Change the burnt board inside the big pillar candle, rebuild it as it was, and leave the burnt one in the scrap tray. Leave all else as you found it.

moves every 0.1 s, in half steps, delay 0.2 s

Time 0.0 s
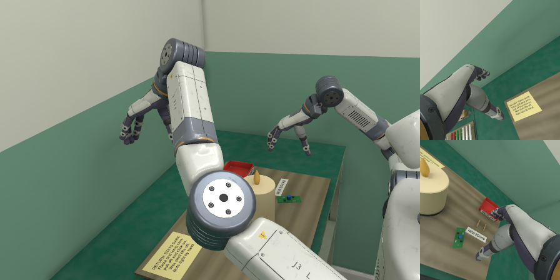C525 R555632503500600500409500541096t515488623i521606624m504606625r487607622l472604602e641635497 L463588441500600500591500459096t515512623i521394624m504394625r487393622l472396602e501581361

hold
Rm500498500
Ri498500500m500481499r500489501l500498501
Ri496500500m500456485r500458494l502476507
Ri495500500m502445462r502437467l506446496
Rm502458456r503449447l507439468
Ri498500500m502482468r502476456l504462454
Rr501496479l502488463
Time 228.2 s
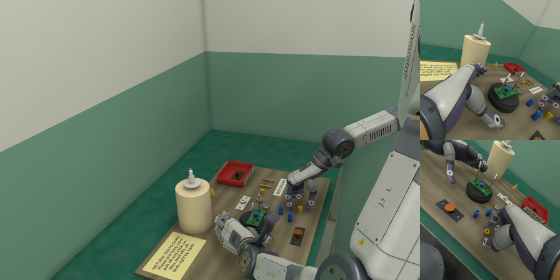C525 R560667478497598480401500514018t515523625i515570625m506543574r490540566l479539559e662594503 L517662451536550579584520449096t515524616i521382616m505381618r488381614l472385594e546601337

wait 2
R500484500t500504499i500497499
R499470498t501508498i501493498m500500498r500500499l500500499
R500472500t500503500i500497500m500500501r500500501l501500500
Rt500505499i500495499m500500499r500500499l500500499
Rt500507499i500493499m500500497r500500497l501500497
Rt500497501i500503501m500500501r500500501l500500501
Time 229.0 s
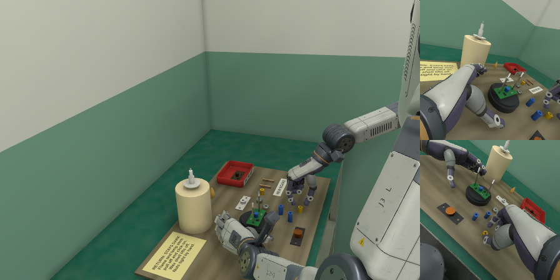C525 R560663478497598480401500514011t515529624i516565625m506543573r490540566l479539559e663593504 L517662451536550579584520449096t515524616i521382616m505381618r488381614l472385594e546601337

Rr500500502
Ri499506501m500500502r500500502l500500502
Rm500500501
hold
hold
hold
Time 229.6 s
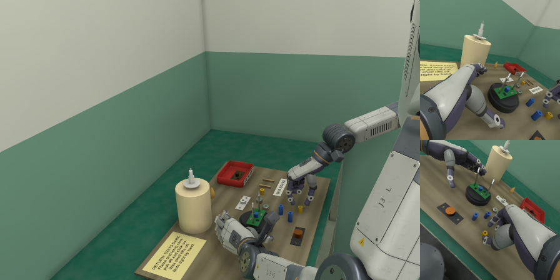C525 R560663478497598480401500514015t515526625i515568625m506543574r490540566l479539559e663593504 L517662451536550579584520449096t515524616i521382616m505381618r488381614l472385594e546601337

R500512500t500507500i500496500
R500522500
R500526500i500496500
R500520500t500506500i501495500
R500512500t500505500
Rt500505500i501495500
Rt500502499i500497500
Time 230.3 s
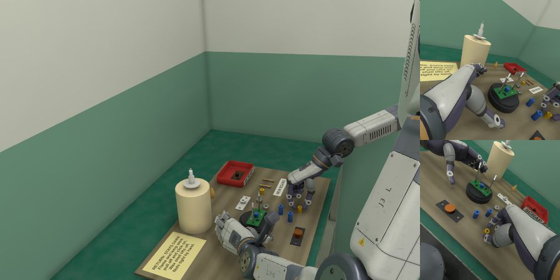C525 R560668478497598480401500514003t515534625i516562625m506543574r490540566l479539559e662594503 L517662451536550579584520449096t515524616i521382616m505381618r488381614l472385594e546601337

Rt500505498i500496498
Rt501509497i501492497m500500497r500500498l500501498
Rt501512496i502489496r500500497l501500497
Rm500500497r500500497l501500497
R500494500m500500497r500500497l501501497
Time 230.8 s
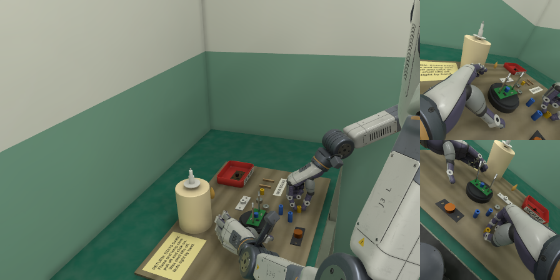C525 R560668478497598480401500514000t515536624i516560625m506543573r490540565l479539558e662594503 L517662451536550579584520449096t515524616i521382616m505381618r488381614l472385594e546601337

R500480500m500500497r500500497l501500498
R497458499m500500497r500500497l500500498
R492432496m500500497r500500497l500500498
R477416487
R456410476m500500497r500501497l500501498
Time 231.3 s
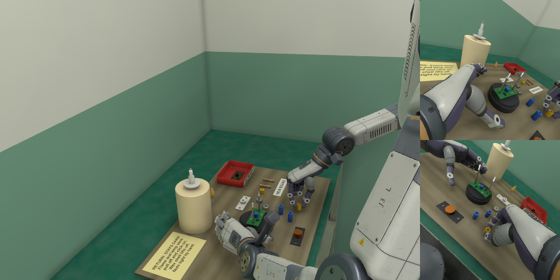C525 R559662478497598480401500514000t516537624i516560625m507543568r490540560l479539554e662593504 L517662451536550579584520449096t515524616i521382616m505381618r488381614l472385594e546601337

R433418463
R417436454m500500497
R407454446m500501498r499501499l500501499
R402470445
R404480445
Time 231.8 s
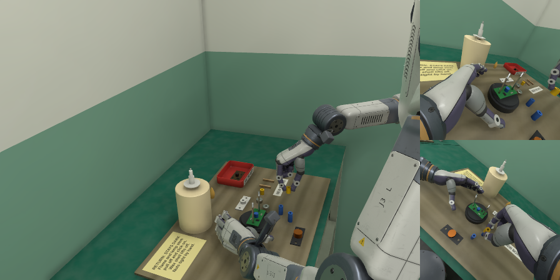C525 R545644470497598480401500514000t516537624i516560625m507544564r490541557l479540552e648601500 L517662451536550579584520449096t515524616i521382616m505381618r488381614l472385594e546601337

R411490448m500501499r500502499
R429496458
R448498472
R471498485
R488500493
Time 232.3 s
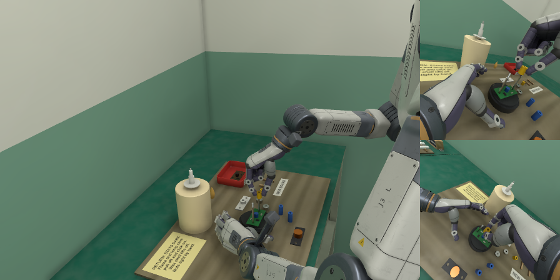C525 R524640458497598480401500514001t516537624i516560625m507545563r490543556l478541551e626608491 L517662451536550579584520449096t515524616i521382616m505381618r488381614l472385594e546601337

hold
hold
hold
hold
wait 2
R502506503499500503500
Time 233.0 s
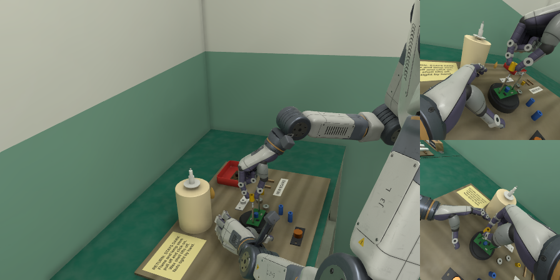C525 R522640457497598480401500514001t516537624i516560625m507545563r490543556l478541551e625608490 L517662451536550579584520449096t515524616i521382616m505381618r488381614l472385594e546601337

R505512504501500504500
R505514504e513498506
R501512502e505498504
R500514500e501500502
R499514498e502502499
Re502502499
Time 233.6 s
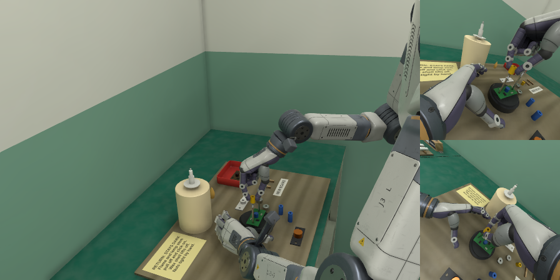C525 R522643457495598480401498514001t516537624i516560625m507545563r490543556l478541551e627608490 L517662451536550579584520449096t515524616i521382616m505381618r488381614l472385594e546601337

hold
R500500500
hold
hold
R500520500
R500542500
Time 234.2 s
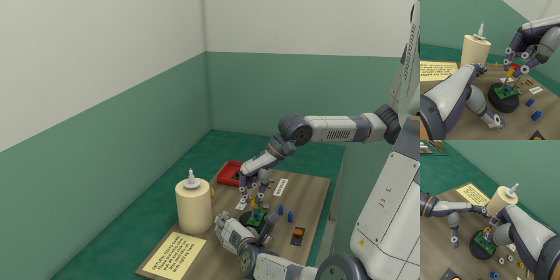C525 R522644457495598480401498514001t516537624i516560625m507545563r490543556l478541551e627608490 L517662451536550579584520449096t515524616i521382616m505381618r488381614l472385594e546601337

R502562499
R500566500
R500556500
R500536500
R500518500
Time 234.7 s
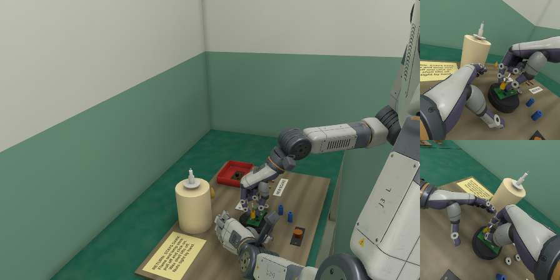C525 R522657457495598480401498514001t516537624i516560625m507545563r490543556l478541551e628609488 L517662451536550579584520449096t515524616i521382616m505381618r488381614l472385594e546601337

hold
hold
hold
Rt501505499i501495499
R500502500t500501500i500499500
Rt500498500i500502500
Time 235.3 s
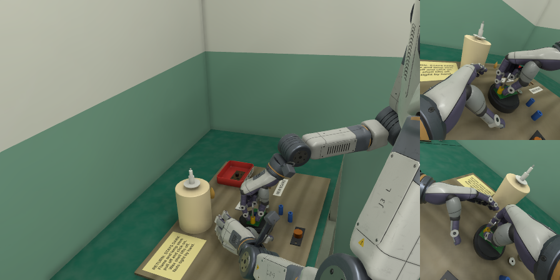C525 R522659457495598480401498514001t516537624i516560625m507545563r490543556l478541551e628609487 L517662451536550579584520449096t515524616i521382616m505381618r488381614l472385594e546601337

Rt500496500i500504500
Rt500489500i500508500m500500502r500499502l500499501
Ri499508500m500499506r500500504l500499504
Ri499503500r500499504l500499504
Rm500500506r500498506l501498507
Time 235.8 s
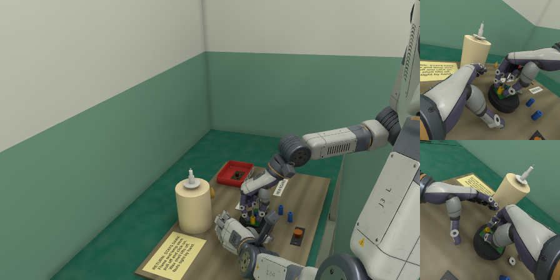C525 R522660457495598480401498514011t515530625i516567625m507545564r490542557l478541552e628609487 L517662451536550579584520449096t515524616i521382616m505381618r488381614l472385594e546601337

Rm500500506r500498505l501499506
R500488500m500500502r500499504l501499506
R501466502m499500502r500500502l500500504
R501434502m499500502r500500502l500500501
R500404500m500500502l500500499
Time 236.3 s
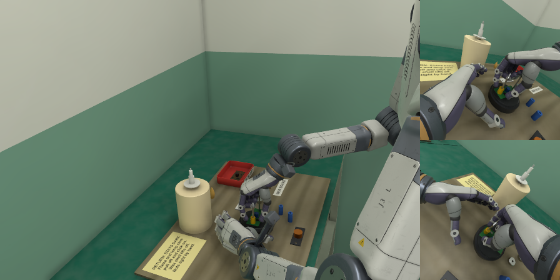C525 R522658457495598480401498514016t515525625i515568625m507544572r490541565l479539561e628609488 L517662451536550579584520449096t515524616i521382616m505381618r488381614l472385594e546601337

R505412523
R514450565m500500501
R523490600l500500499
R527506614e537462578
R529514613499500498500
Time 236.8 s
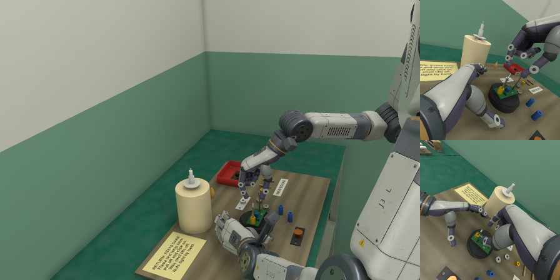C525 R524642465495598480401498514016t515525625i516568625m506544574r490540566l479539560e631605497 L517662451536550579584520449096t515524616i521382616m505381618r488381614l472385594e546601337

R527520611
R524532606
R524544602
R520558589501502497500
R517570570
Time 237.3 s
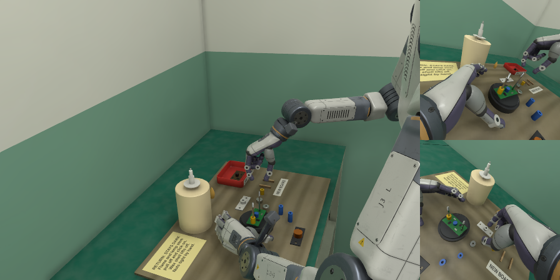C525 R531647492496598480401499514016t515525625i516568625m506544574r490540566l478539560e639596512 L517662451536550579584520449096t515524616i521382616m505381618r488381614l472385594e546601337

R510570544
R504558521500500500500
R501536504
hold
R500504500
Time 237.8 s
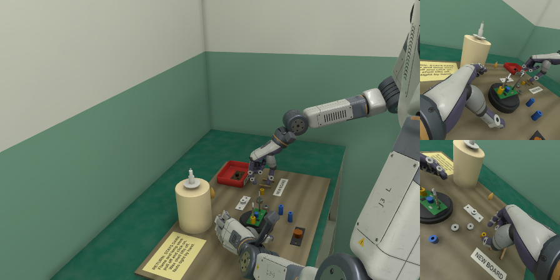C525 R533662504497598479401500515016t515525625i516568625m506544574r490540566l478539560e639594514 L517662451536550579584520449096t515524616i521382616m505381618r488381614l472385594e546601337

hold
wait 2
R501512502t500506500i500495500
R501522502
R501526502i500495500
R500520500t500505500i500495500
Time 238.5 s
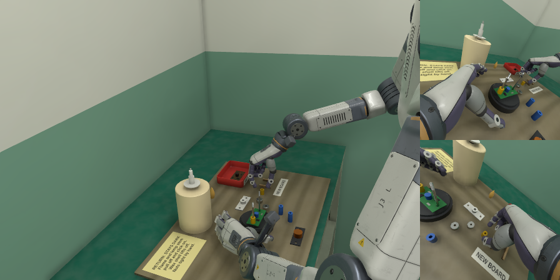C525 R534665505497598480401500515013t515527625i516566626m506544574r490540566l478539560e638595513 L517662451536550579584520449096t515524616i521382616m505381618r488381614l472385594e546601337

Rt499504500i500495500
Rt499505500i500495500
R500500500t500505500i501494500
Rt500502499i500497499
Rt501506498i501494498m500500499r500500499l501500499
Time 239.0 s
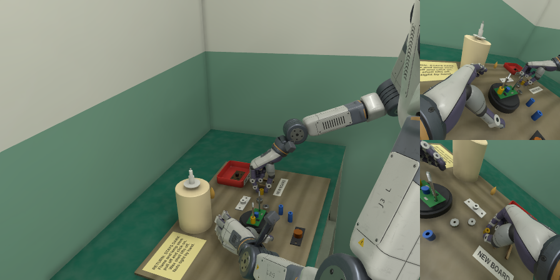C525 R534668505497598480401500515003t515534625i516560626m506544574r490540566l478539560e638596512 L517662451536550579584520449096t515524616i521382616m505381618r488381614l472385594e546601337

Rt501510496i501490496m500500497r500500497l501500497
Rt502512496i502489496
R500494500t501512496i502488496m500500497r500500497l501500497
R500480500m500500497r500500497l501500497
R499460498m500500497
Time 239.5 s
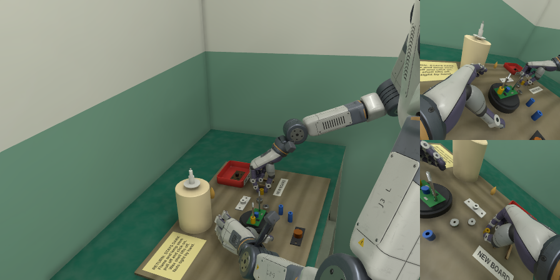C525 R534668505497598480401500515001t515535624i516558625m506544572r490540563l479539557e638596512 L517662451536550579584520449096t515524616i521382616m505381618r488381614l472385594e546601337

R498438494m500500497r500500497l500500498
R498424482m500500497r500500497l500500498
R495416467
R489420447m500500497r500501497l500501498
R487430432
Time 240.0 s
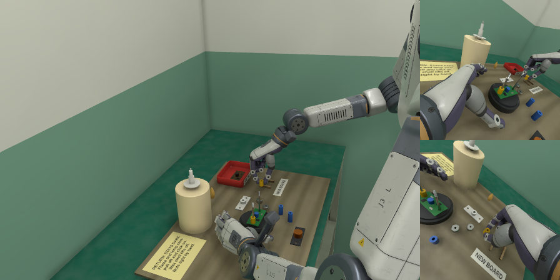C525 R533655502497598480401500515001t515535624i516558626m506545567r490540559l479539554e640593515 L517662451536550579584520449096t515524616i521382616m505381618r488381614l472385594e546601337

R483448416
R482466407m500500497r499501499l500501499
R482478407
R483488416
R486494428r500502499l500501499
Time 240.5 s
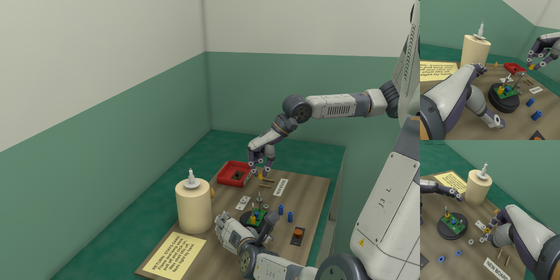C525 R530641484497598480401500515001t515535624i516558626m506545564r490541557l479541551e636599507 L517662451536550579584520449096t515524616i521382616m505381618r488381614l472385594e546601337

R490498449
R495500470
hold
hold
hold
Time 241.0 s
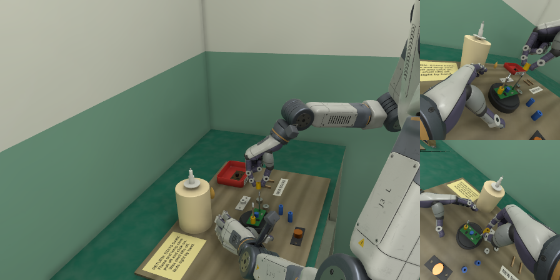C525 R527640470497598480401500515001t515535624i516558626m506545563r490543556l478542550e632603501 L517662451536550579584520449096t515524616i521382616m505381618r488381614l472385594e546601337

hold
R500500500
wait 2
R503506501501500504500
R507512503500500507500
R507516503
R504514502
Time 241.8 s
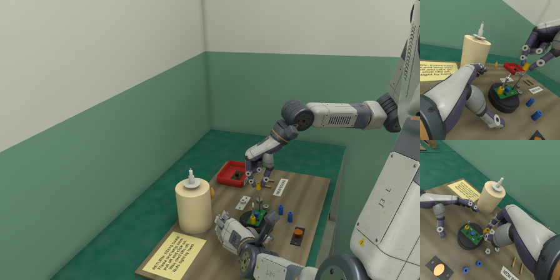C525 R527641470495598480401498515001t515535624i516558626m506545563r490543556l478542550e634603500 L517662451536550579584520449096t515524616i521382616m505381618r488381614l472385594e546601337

R500514500
R499514498
hold
hold
hold
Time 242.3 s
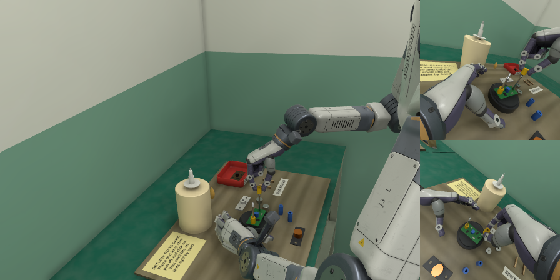C525 R528644471494598480401497515001t515535624i516558626m506545563r490543556l478542550e635604500 L517662451536550579584520449096t515524616i521382616m505381618r488381614l472385594e546601337

R500520500
R500542500
R500562500
R500566500
R500556500
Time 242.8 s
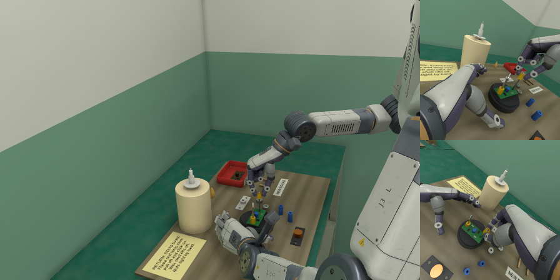C525 R528651471494598479401497515001t515535624i516558626m506545563r490543556l478542550e635604498 L517662451536550579584520449096t515524616i521382616m505381618r488381614l472385594e546601337

R500538500
R500518500
hold
hold
hold
